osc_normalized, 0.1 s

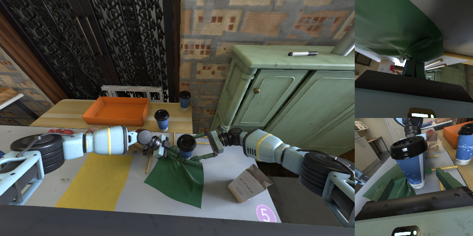R 497 -80 82, -20 95 -24, 98 20 0, 110. L 474 35 38, -1 -70 -71, 100 -1 0, 2. Base. Head 3 45. Camera 161 4 629, 71 4 -71, 5 -100 0

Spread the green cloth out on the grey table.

[0.001, 0.012, -0.005, 0.000, 0.000, 0.000, -1.00, 0.000, 0.000, 0.000, 0.000, 0.000, 0.000, 0.99, 0.000, 0.000, 0.000, 0.000, 0.000]
